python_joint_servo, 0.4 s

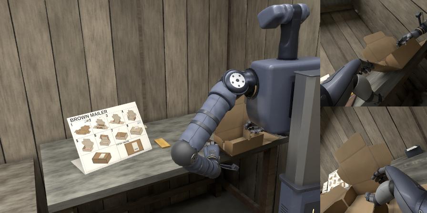R joints -2 23 -10 84 124 -51 -41, 464 -116 888, -2 97 -23, 93 10 35, 43, tips 19 20 124, 21 78 125, 4 78 125, -11 78 122, -28 79 110. L joints -35 48 -35 112 -125 -41 146, 307 182 841, 72 -31 -63, -58 24 -78, 80, tips 15 1 124, 21 -94 125, 4 -94 125, -13 -95 122, -27 -92 108. Torso joints 767. Base. Camera -893 744 1522, 93 -22 -30, -24 -97 -4
right.servo_j([-0.038, 0.399, -0.177, 1.470, 2.163, -0.891, -0.712])
right.gripper.move(0.043)
right.move_thumb(0.019, 0.020, 0.124)
right.move_index(0.021, 0.078, 0.125)
right.move_middle(0.004, 0.078, 0.125)
right.move_ring(-0.011, 0.078, 0.122)
right.move_little(-0.028, 0.079, 0.110)
left.servo_j([-0.615, 0.846, -0.607, 1.948, -2.186, -0.712, 2.551])
left.gripper.move(0.080)
left.move_thumb(0.015, 0.001, 0.124)
left.move_index(0.021, -0.094, 0.125)
left.move_middle(0.004, -0.094, 0.125)
left.move_ring(-0.013, -0.095, 0.122)
left.move_little(-0.027, -0.092, 0.108)
torso.move(0.767)
base.move(0.000, 0.000, 0.000)

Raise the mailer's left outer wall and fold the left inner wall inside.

right.servo_j([-0.039, 0.391, -0.176, 1.440, 2.168, -0.907, -0.729])
right.gripper.move(0.055)
right.move_thumb(0.006, 0.008, 0.123)
right.move_ring(-0.014, 0.075, 0.121)
left.servo_j([-0.627, 0.854, -0.553, 2.072, -2.083, -0.543, 2.440])
left.gripper.move(0.085)
left.move_thumb(0.015, 0.004, 0.124)
left.move_index(0.021, -0.097, 0.125)
left.move_middle(0.004, -0.097, 0.125)
left.move_ring(-0.013, -0.097, 0.122)
left.move_little(-0.028, -0.098, 0.106)
